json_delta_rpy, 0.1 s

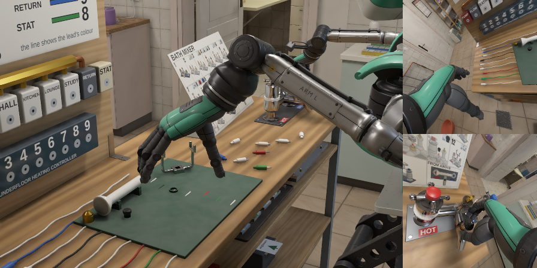R 499 -596 107, -1 0 -100, 77 -64 -1, 38, tips 15 20 124, 24 73 125, 6 73 125, -10 40 65, -21 38 58. L 312 493 274, 1 0 -100, -88 -47 -1, 96, tips 15 12 123, 21 -106 124, 4 -106 125, -13 -107 122, -28 -104 102. Base. Camera -103 1175 648, 46 -81 -36, -87 -49 0

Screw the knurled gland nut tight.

{}
